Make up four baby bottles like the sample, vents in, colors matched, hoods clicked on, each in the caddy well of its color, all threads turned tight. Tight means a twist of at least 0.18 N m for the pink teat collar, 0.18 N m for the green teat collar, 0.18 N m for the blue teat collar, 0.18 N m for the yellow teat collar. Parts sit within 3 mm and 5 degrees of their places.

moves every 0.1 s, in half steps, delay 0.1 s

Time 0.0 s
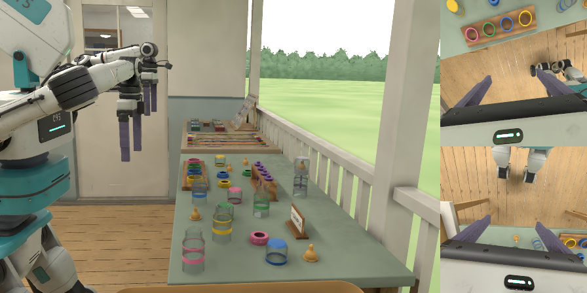C513 R433569514500600500499500600128e424514440 L423551632500600500500500400128e351502637

hold
B504500495
B514500482
B528499466
L508502498 B540498451
R505502496 B549497441
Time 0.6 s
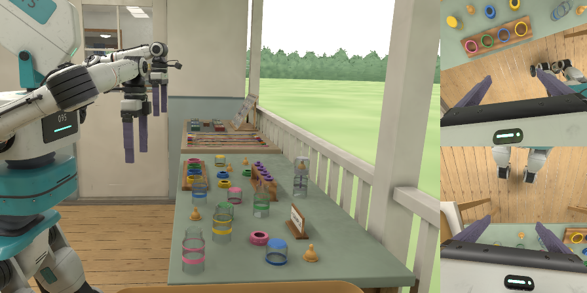C513 R444569505500600500509500600128e427514432 L445551623500600500491500400128e373502635

L503500497 B553497435
B553497434
B549497439
B541498449
B530499463
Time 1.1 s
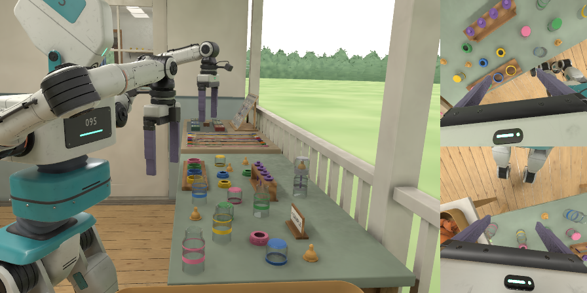C513 R467570477500600500532500595128e434514411 L496551592499600500468500405128e428502620

B516500479
R497498503 L495498504
hold
L497500503
hold
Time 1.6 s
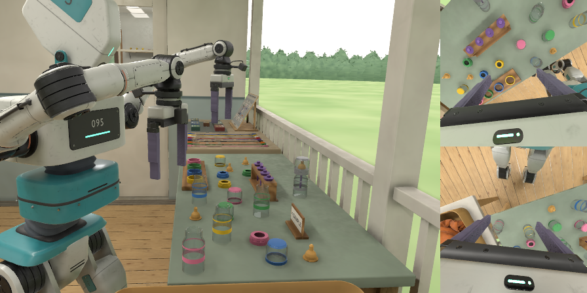C513 R469569473500600500535500594128e434514408 L501551587500600500465500406128e436502618

R502502499
hold
hold
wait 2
L501500502498498501500
L500500508496496499500
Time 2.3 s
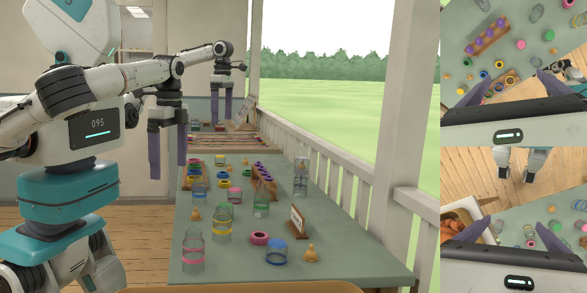C513 R469569473500600500535500594128e434514408 L502551587500600500465500406128e436503618

L502502514495494497500
L503504518493492498500
L503506522489488499500e490518514
L504506528487486500500e488522516
L505510530485484498500e489530520
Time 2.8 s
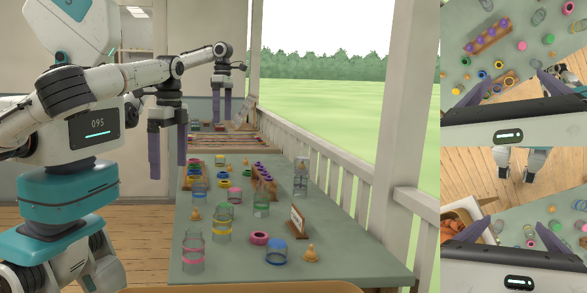C513 R469569473500600500535500594128e434514408 L502552592502600492473493404128e433508622

L507516531483482499500e490536522
L507520531481482500500
L509524531479482500500
L511528528477482501500
L513532523476484503500e507554517
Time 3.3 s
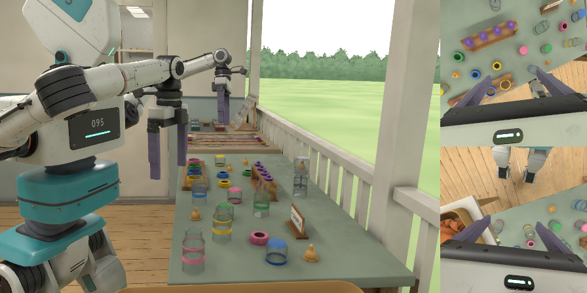C513 R469569473500600500535500594128e434514408 L505557600505596474489475404128e431519627

L517536516476486505500e517562514
L521542508476486505500e517556509
L525542501476488505500e518552505
L529540491479490506500e532554501
L532538482480492508500e534550496
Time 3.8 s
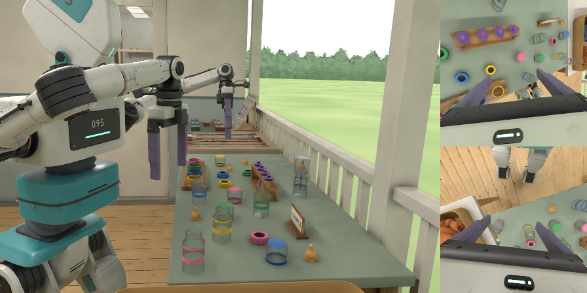C513 R469569473500600500535500594128e434514408 L510567603506588452503452412128e437535630

L538536474481494508500e539542492
L540532467485496507500e546536486
L543524462487498506500e550530480
Re500500500 L544516459489500505500e551520476
L545506457493502504500e553508474
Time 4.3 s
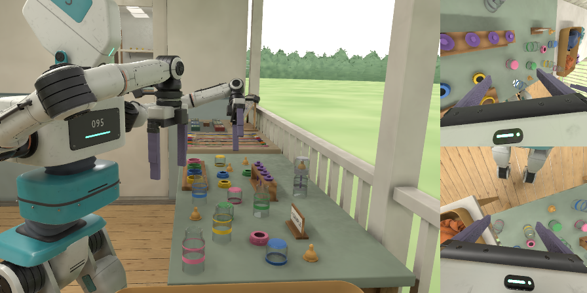C513 R469569473500600500535500594128e434514408 L521576594502579439510439421128e450544625

Re500498500 L546498452499502502500e555498469
Re498500501 L544502451505506503500e554490465
L544506453512514498500e558482457
L543512456522520495500e557474453
L540514461527524494500e554468450
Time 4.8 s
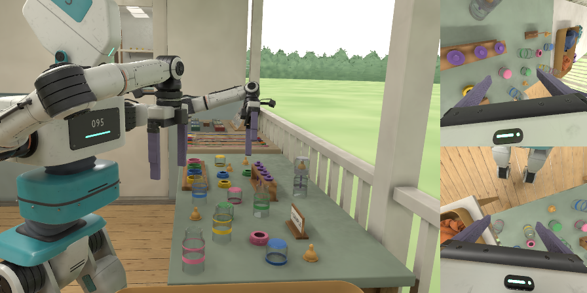C513 R469569473500600500535500594128e434514408 L533577581495582443504443418128e466541614

L537508470531526491500e547464450
L535498479533526490500e537460451
L532488488534524489500e533458452
L530482495533520490500e523460458
L528478502530516489500e518462463
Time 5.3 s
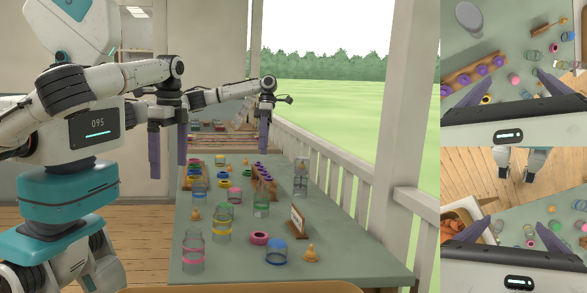C513 R469569473500600500535500594128e434514408 L543577575492596472479470407128e476530601

L525472507528516489500e513462467
L521470508524512490500e512464469
L517472507520510492500e508472477
L513476509517508493500e505476482
L511480507513504496500
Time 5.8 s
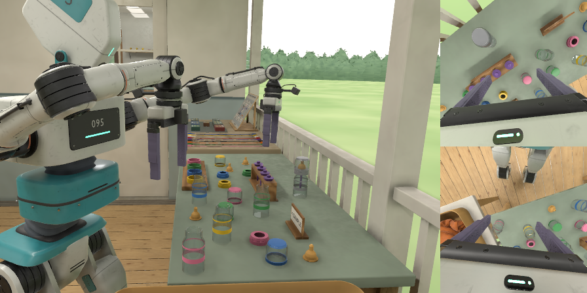C513 R469569473500600500535500594128e434514408 L549569577498600495466495406128e479521593

L507486504508502498500
L502494501504502499500
hold
L500500500
hold
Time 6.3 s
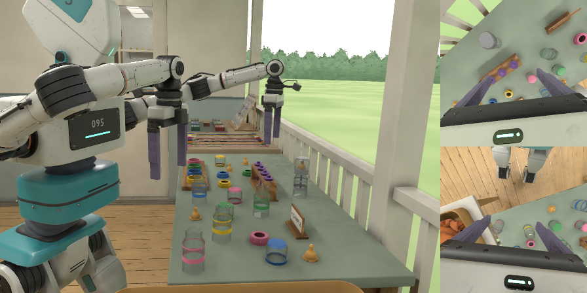C513 R469569473500600500535500594128e434514408 L550567578500600500464500407128e479520591

hold
R500500500500532500460 L500520500500500500460
R500500500500564500460 L500542500500500500460
R500500500500574500460 L500564500498500499460
R501500498500570500462 L500576500498500499460
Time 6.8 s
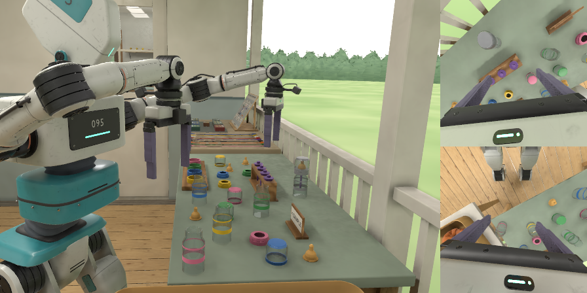C513 R469569473500600500562500579107e433512408 L550573577500600500464500407105e478524595

R512504484500550500500 L500582500500500500460
R524510468500528500500 L500582500500500500460e496524516
R537518451500522500500 L500572500500500500460
R543526441500526500500 L499558498500500500478
R546532438500530500500 L500540500
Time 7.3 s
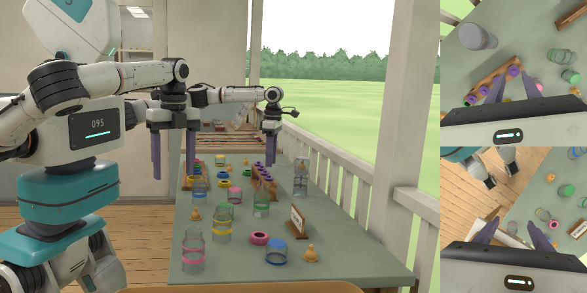C513 R475572465500600500587500549080e431514404 L550594577500600500464500407034e478531599

R546536438500530500500e493516477 L500522500
R543544441499528498500
R538550447499528498500
R530554462500526500500 L500500500
R518552478500520500500
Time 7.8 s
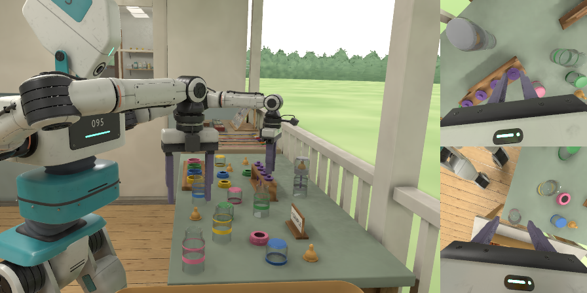C513 R487584449500600500597500523080e431520399 L550598577500600500465500406034e478532599

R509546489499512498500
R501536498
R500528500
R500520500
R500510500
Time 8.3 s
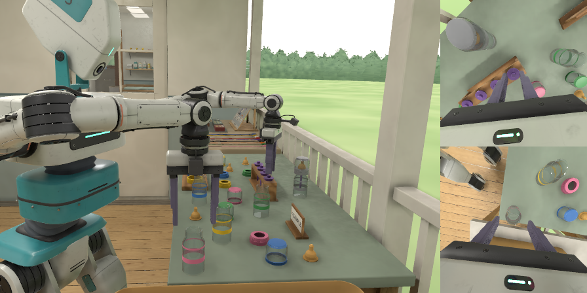C513 R488595447500600500599500516080e432525398 L550598577500600500465500406034e478532599

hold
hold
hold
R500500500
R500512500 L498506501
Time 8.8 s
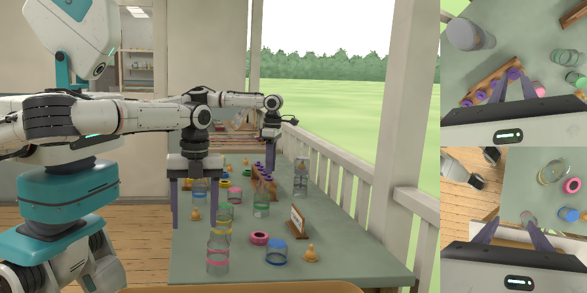C513 R488595447500600500599500516080e432525397 L550598577500600500465500406034e478532599

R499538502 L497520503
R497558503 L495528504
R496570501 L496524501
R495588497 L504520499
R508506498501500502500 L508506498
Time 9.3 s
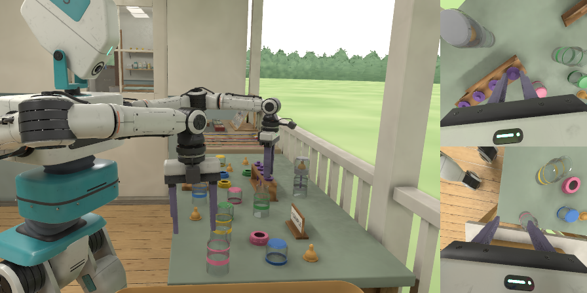C513 R489599448508600500599493515078e431527395 L548602578501600500464500407034e477534600

R508504498500500506500
hold
hold
hold
R498492499500500513500
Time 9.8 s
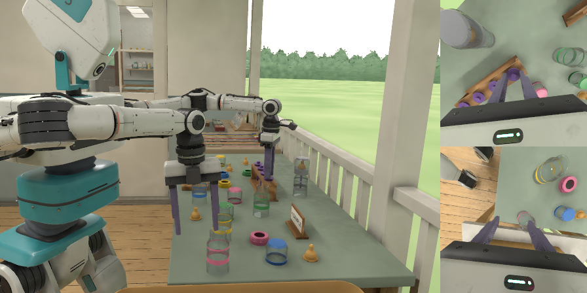C513 R490599448508600500598492515080e431526396 L549602578500600500465500406034e477534600

R500478500500500521500
R529478499
R554488498
R560500496
R551504497500500500500
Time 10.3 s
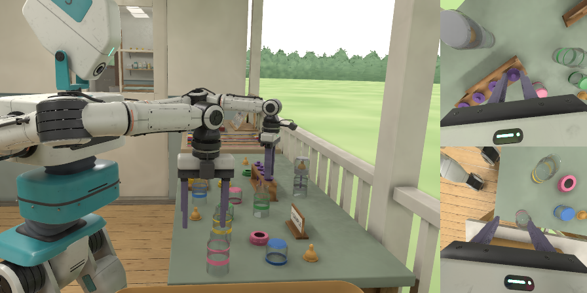C513 R497595447498600501599502515080e438527405 L549603578500600500465500406034e477534600

R529504498
hold
hold
hold
R505526496499500498500 L500504500
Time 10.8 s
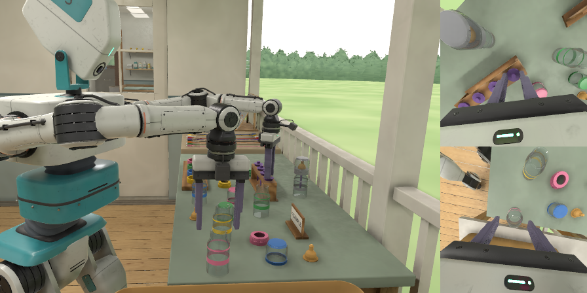C513 R503596447498600501599502515080e439528408 L549603578500600500465500406034e477534600

R507554496499500496500 L500506500
R506564498499500496500 L500506500
R502556499 L500504500
R500542500
R500528500
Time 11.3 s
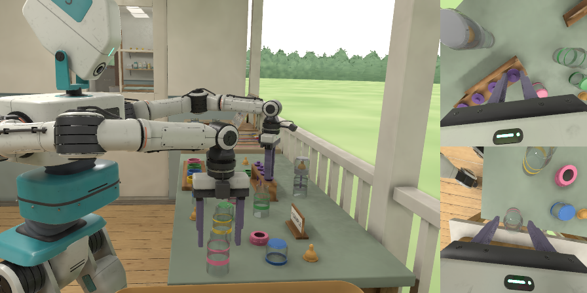C513 R504609446500600500599500515080e440535407 L549604578500600500465500406034e477534600

R501514502
hold
R500500500
R500498500500500500460 L500502500500500500466
R500498500500500500460
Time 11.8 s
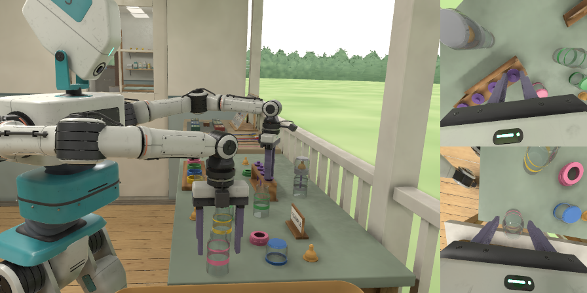C513 R504612446500600500599500515080e440536407 L549604578500600500465500406034e477534600

R500500500500500500460
R500500500500500500460
R500502500500500500490
R500502500500500500490
R500500500500500500490
hold
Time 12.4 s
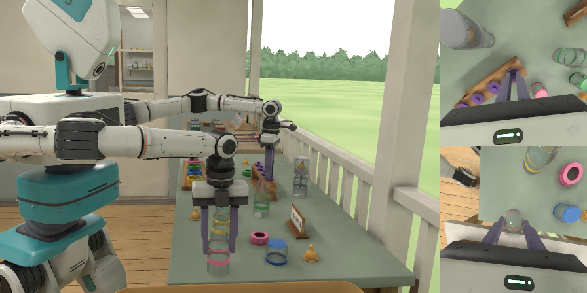C513 R504612446500600500599500515054e440536407 L549604578500600500465500406013e477534600

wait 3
R502480499 L500482500
R502456499 L500458500
R500430500 L502432499
R498416501e493454504 L500418500
R500410500e495450510 L500414500
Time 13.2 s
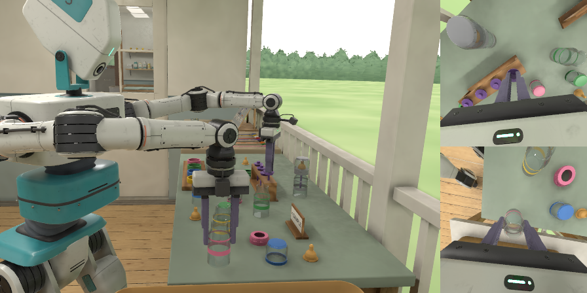C513 R504600446501600500599499515054e439529407 L549593578500600500465500406013e477530599

R500410500 L500414500
R500410500 L500414500
R500412500 L500416500
R500424500 L500424500e506464471
R499438502 L500440500e506464471
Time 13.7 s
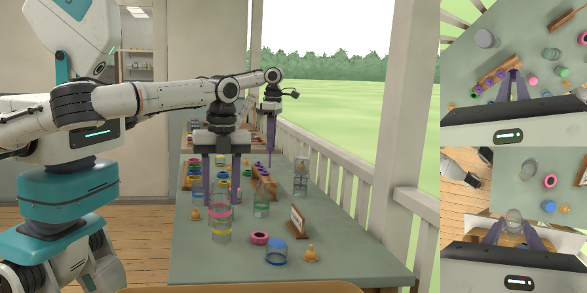C513 R504576446500600500599500515054e438518411 L549570578500600500464500407013e478521594

R500464500 L499466498e502482485
hold
hold
R501502502
hold
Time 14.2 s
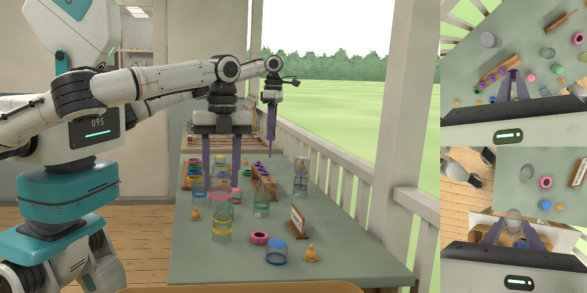C513 R504570446500600500599500515054e438516413 L549563578500600500465500407013e479518592

hold
B500500498
B500500493
B500500485
B500500476
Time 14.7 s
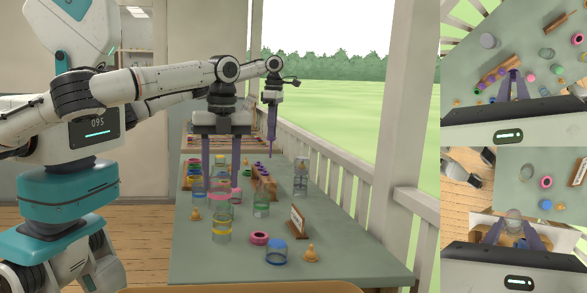C513 R503570445500600500599500514054e436516412 L550563575500600500463500407013e480518589

R499500498 L501498498 B500500469
B500500462
R499500498 L501500498 B500500455
B500500448
R498500499 B500500442
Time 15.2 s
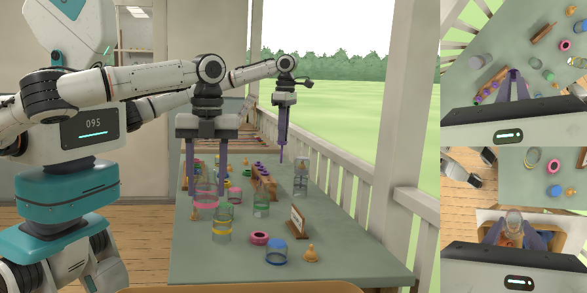C513 R493570428500600500600500500054e421516404 L559563550500600500450500413013e493518572

R498500499 B500500437
B500500432
L499500498 B500500428
B500500424
B500500421
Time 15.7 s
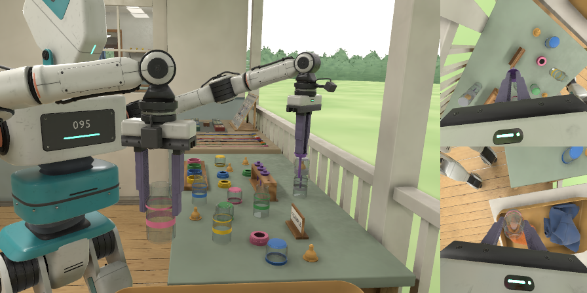C513 R470570402500600500597500474054e393516397 L565564504500600500430500429013e507518541

B500500419
L500498500 B500500419
B500500418
B500500418
B500500419
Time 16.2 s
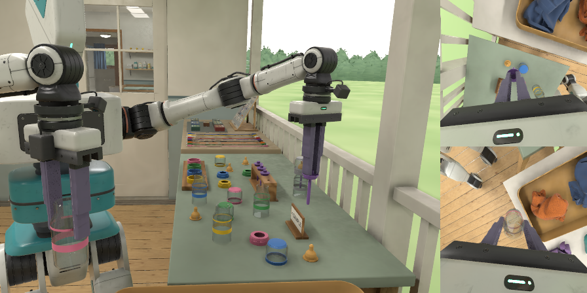C513 R438570381500600500586500449054e366516398 L557563453500600500413500451013e512518508

B500500422
B500500424
B500500427
B500500432
B500500437
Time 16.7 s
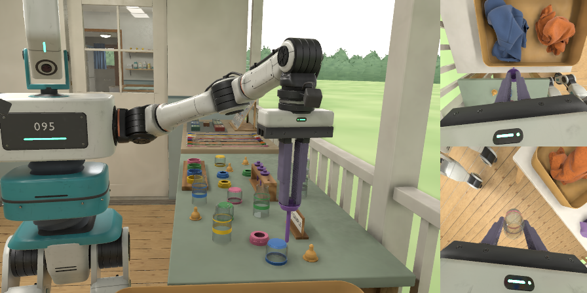C513 R396570370500600500565500424054e330516409 L532563399500600500402500481013e506518463

B500500442
B500500447
B500500454
L502500501 B500500461
B500500469
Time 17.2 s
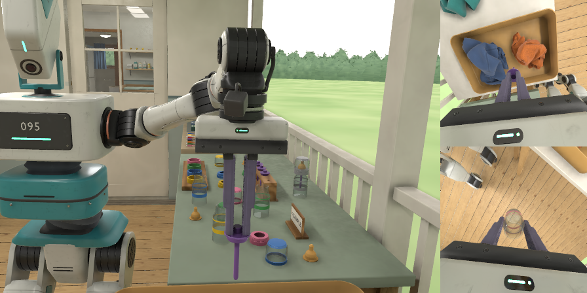C513 R369570370500600500548500412054e313516421 L508563371500600500400500501013e496518440

L502500501 B500500476
R502500499 B500500484
R504500499 L502500501 B500500492
B498500500
B493500507
